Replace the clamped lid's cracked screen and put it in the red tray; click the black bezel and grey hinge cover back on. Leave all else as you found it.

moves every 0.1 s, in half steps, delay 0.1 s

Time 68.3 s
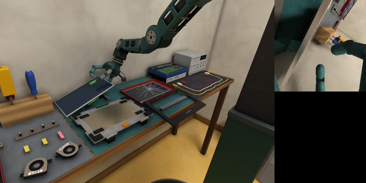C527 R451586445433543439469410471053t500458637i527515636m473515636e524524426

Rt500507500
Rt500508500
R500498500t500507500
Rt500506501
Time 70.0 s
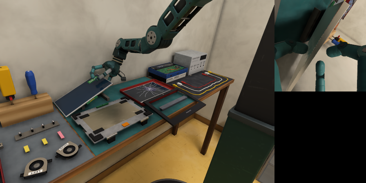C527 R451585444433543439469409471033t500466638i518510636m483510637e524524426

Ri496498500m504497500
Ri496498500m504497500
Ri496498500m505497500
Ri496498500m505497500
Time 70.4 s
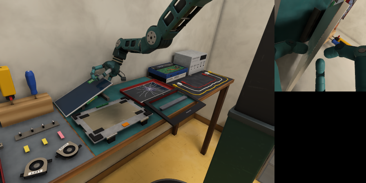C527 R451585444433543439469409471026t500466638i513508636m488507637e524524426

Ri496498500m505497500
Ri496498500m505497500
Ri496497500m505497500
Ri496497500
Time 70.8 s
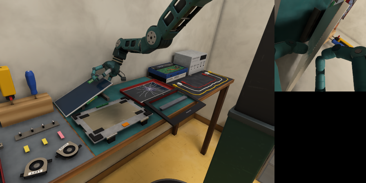C527 R451585444433543439469409471018t500466638i509505637m494504637e524524426

Ri495497500
Rt500503499i496498497m504498496
Rt500512495i487493487m514492486
Rt500520489i478487475m523487474
Rt500524485i473484466m527484465
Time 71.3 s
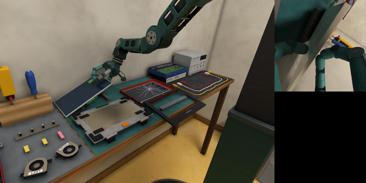C527 R451585444433542439469409471011t500472636i507504636m496502636e524524426

Rt500516490i474485468m526485467
Rt500512494i469482466m530483465
hold
R500490500t500513493i468481464
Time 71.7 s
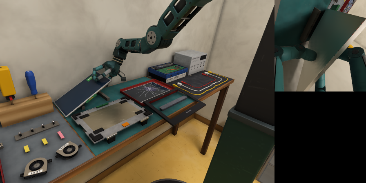C527 R451585444433542439469409471002t500484630i507504637m496502637e524524426

R500472500t500515490i467481461m530483461
R500452500t500515489
R500434500t500515489
R500424500t500515489
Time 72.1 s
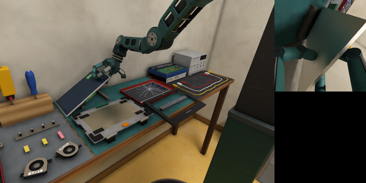C527 R451578445433543440469409471000t500485631i506503639m496502639e526526424

R500422500
R501434498i468481459
R500456500
R500480500
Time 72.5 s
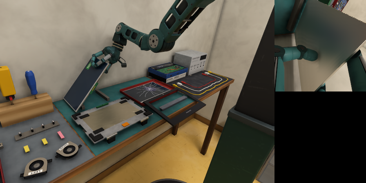C527 R451564444433543440468410471000t500486631i506503639m496502639e526527423

R500492500
hold
hold
R516490482495500505500
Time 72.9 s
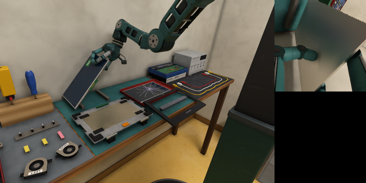C527 R451563444433543440468410471000t500486631i506503639m496502639e526527423

R536482462492500508500
R556490443489500513500
R563502435489500515500
R547508449490498511500
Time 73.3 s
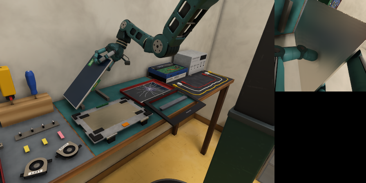C527 R459561436430535438474406476000t500486631i506503639m496502639e536535414

R524504473493498506500
R506502492
hold
hold
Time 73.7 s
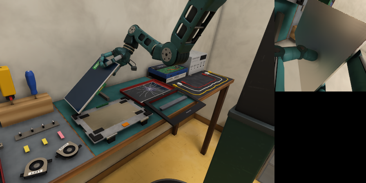C527 R464562431429531436477405479000t500486631i506503639m496502639e539536411

hold
B499500500
B491500500
B476500500
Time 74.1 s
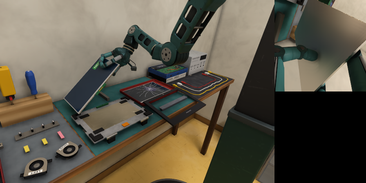C527 R464562431430531436477405479000t500486631i506503639m496502639e540536411

B460500500
B449500501
B445500501
B447500501
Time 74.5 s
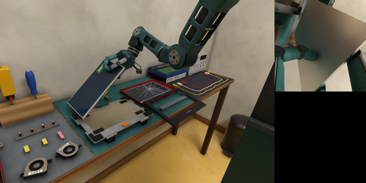C527 R475562419430531436477405479000t500486631i506503639m496502639e552536397

B456500501
B471500501
B488500500
hold
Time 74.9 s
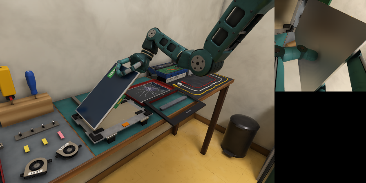C527 R487561406430531436478405479000t500486631i506503639m496502639e561536387

hold
hold
hold
hold
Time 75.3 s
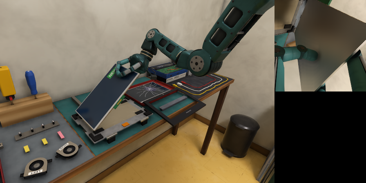C527 R485562407430531436477405479000t500486631i506503639m496502639e561536387

hold
hold
hold
R491502496505500495500
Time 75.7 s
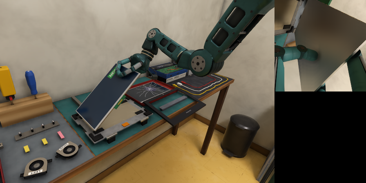C527 R486562407430531436477405479000t500486631i506503639m496502639e561536387

R487502489510500489500
R489500488
hold
R500500500
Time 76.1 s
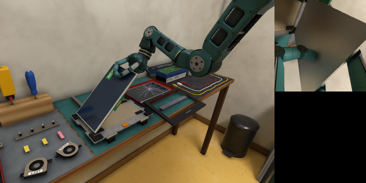C527 R484562405431537437473407475000t500486631i506503639m496502639e560536387

hold
hold
hold
R501502498502500500500
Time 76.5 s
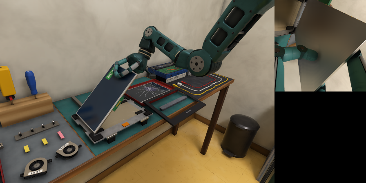C527 R484562405431537437473407475000t500486631i506503639m496502639e560536387

R500504498
R500508500
R500512500
R500512500
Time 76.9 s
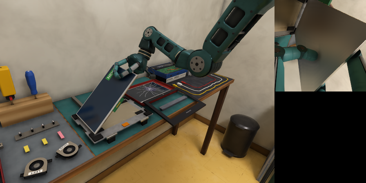C527 R484564405432538438472407474000t500486631i506503639m496502639e560536386

R497512497
hold
hold
hold
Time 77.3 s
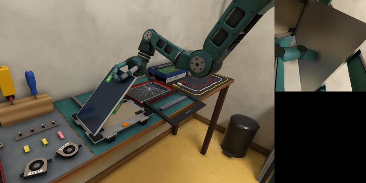C527 R483566405432538438472407474000t500486631i506503639m496502639e560537386

R500502500t500512493i471483465m527484465
R502504501t500502500i488493483m510494483
R502506501t500489505i512507496m486508496
R502506501502500500500t500483507i521512498m477513498
R505508503501500498500t500482507
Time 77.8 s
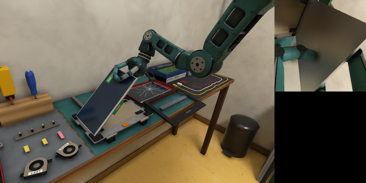C527 R484567405431538438472407474009t500481633i509505635m492505634e560537386

R505510503t500486504i514508502
R505512505501500498500t500491502
R507514504
R508514506501500498500t500499499
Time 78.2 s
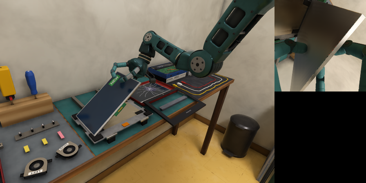C527 R485569406432540438471408473049t500462639i526515637m474515637e560537386

R508516506501500498500t500502498
R508516506503500497500t500504498
R510518508503502497500t500505498
R512520507503502495500t500505499
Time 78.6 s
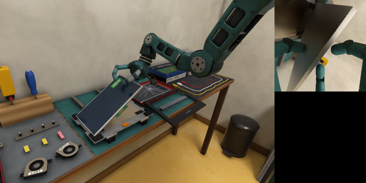C527 R486572407433542439470409472049t500463638i527515637m473515637e561537386

R514520509503500495500t500505499
R521514518508500490500t500505500
R527508526513500485500
R530506530516500482500t500503500
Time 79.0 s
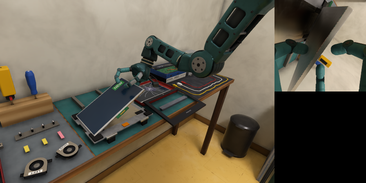C527 R490576411435548441464412468046t500468637i527515637m473515637e561537386

R531508527518500481500
R531514525518500481500
R526522523520500479500
R521542518521500474500
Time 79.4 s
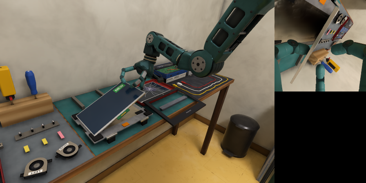C527 R497579416442563448454422458045t500470637i527515637m473515637e561537386

R513562511524500473500
R508574506524500473500
R505574503524500473500t500499500
R502568501523500476500
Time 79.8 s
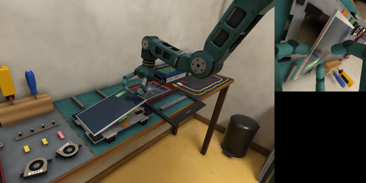C527 R500592419455580459441440447045t500470637i527515637m473515637e559537384

R500560502518500479500
R503538503511500487500
R505514505
R508502506
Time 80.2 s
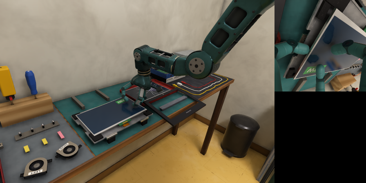C527 R501602420466588469434453441045t500470637i527515637m473515637e557537383

R510498508
R510486508
R507472504
R506474499t500500499
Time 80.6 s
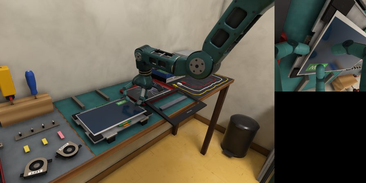C527 R502601421466589469434454441045t500469637i527515637m473515637e558537383

R505484495
R503494495
R502496500
hold
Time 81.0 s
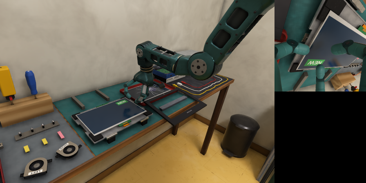C527 R503598421465589469434453441045t500469636i527515637m473515637e559537382

hold
R540500519505500497500
R581500538513502493500
R604500547516502490500
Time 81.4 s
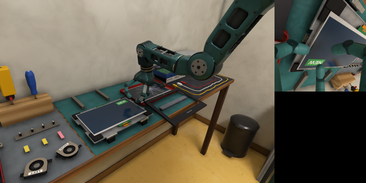C527 R508598424467590471434456440045t500469636i527515637m473515637e562539381

R604500547516502490500
R604500547516502490500
R602500545516502490500
R602500545516500488500
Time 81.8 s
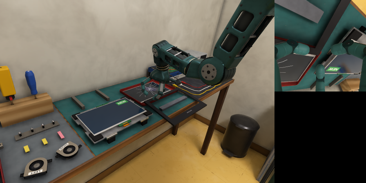C527 R530598434472594482430467436045t500469636i527515637m473515637e570541377

R602500547516500488500
R602502547516502490500
R602502547516502490500
R604500547516502490500
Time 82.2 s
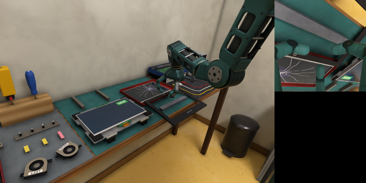C527 R551598444479597492428479434045t500469636i527515637m473515637e575542375

R602500547518502489500
R602500547518502488500
R600504546516502488500
R588516540514500490500
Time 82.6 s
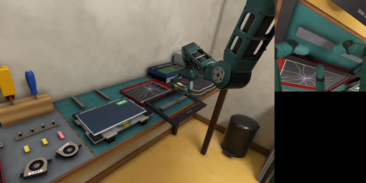C527 R572598454486599504426492433045t500469636i527515637m473515637e579542375

R570530533513500493500
R540532519
R514524509
R500512502
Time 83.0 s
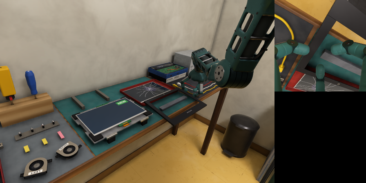C527 R585603460490599510426499433045t500469636i527515637m473515637e580542376

hold
hold
hold
hold
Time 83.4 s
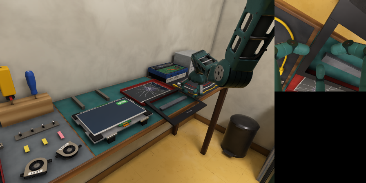C527 R585604460490599510426500433045t500469636i527515637m473515637e580542376

R501512504500502500500
R502524508
R501528506
R500522502
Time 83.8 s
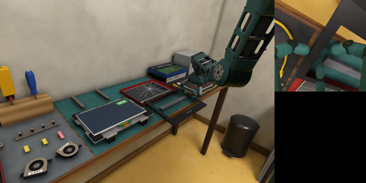C527 R585608461490599510425499434045t500469636i527515637m473515637e580541378

R500512500
R500504500
hold
hold
Rt500504500i495497500m505497500
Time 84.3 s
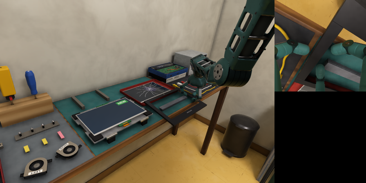C527 R585610461490599511425500434045t500469636i527515637m473515637e580541378

Rt500509500i490494500m510494500
Rt500511500
Rt500502499i498499498m502499498
Rt500497500i498499499m502499499
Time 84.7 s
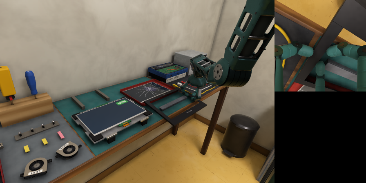C527 R585610461490599511425500434028t500477637i519511637m481511637e580541378

Rt500498499i497498498m503498498
Rt500502499i494496498m506496498
Rt500506497i492495496m508495496
Rt500506497i492496496m508496496
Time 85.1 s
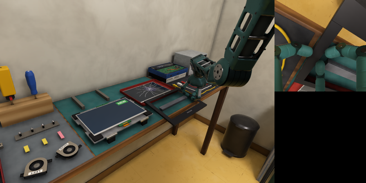C527 R585610461490599511425500434022t500476635i515509635m485509635e580541378

Rt500503499i497498499m503498499
hold
hold
R500496500
R500490500
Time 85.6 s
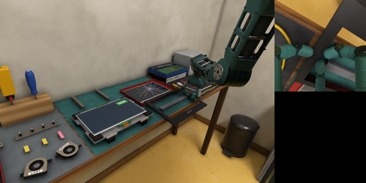C527 R585610461490599511425500434021t500476636i514508635m486508635e580541378

R500482500
R500474500499500502500
R500464500495500505500
R500452502492500508500
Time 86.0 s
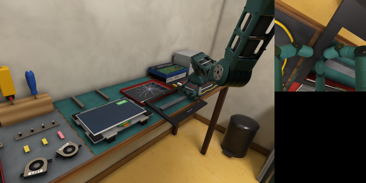C527 R585605461489599510425499434021t500476635i514508636m486508636e580541378

R500456502494500508500
R500474502
hold
hold
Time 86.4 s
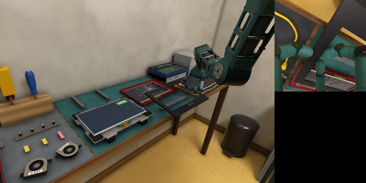C527 R585599461485599507425494434021t500476636i514508636m486508636e581541379

hold
R460500481498500499500
R421500462495500497500
R399500450495500495500
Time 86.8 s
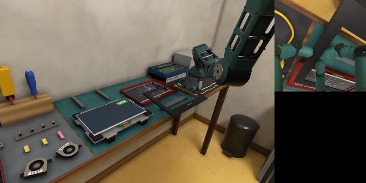C527 R580599459486599506425493434021t500476636i514508636m486508636e580541379

R398500453
R400498452497500497500
R402500454495498497500
R402500454495498497500
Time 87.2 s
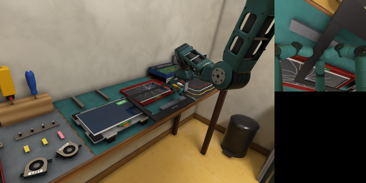C527 R557598447490599504425495434021t500476635i514508636m486508636e575542373

R400500454495498497500
R398498453495500497500
R400498454493500498500
R400498454
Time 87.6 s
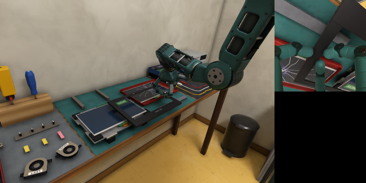C527 R537598438493600501425495434021t500476635i514508636m486508636e569541374

R402500454495498497500
R402500454495498497500
R400500454495500497500
R405504455495500497500
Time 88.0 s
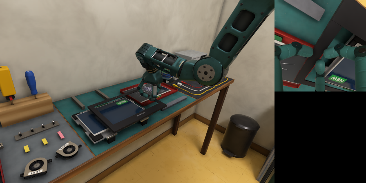C527 R517598428496600498426496433021t500476635i514508636m486508636e559538377

R416510461495500497500
R449514475
R482516492
R500512500
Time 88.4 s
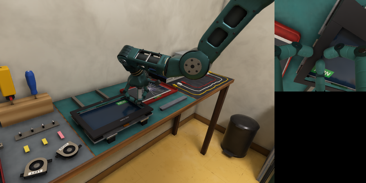C527 R505601422498600497425496434021t500476635i514508636m486508636e550535379

hold
hold
hold
hold
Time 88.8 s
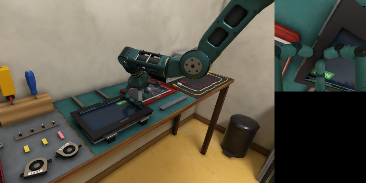C527 R505602422497600496425496434021t500476635i514508636m486508636e550535379

hold
R500502500500498500500
R500506500502498500500
R500506500502500500500
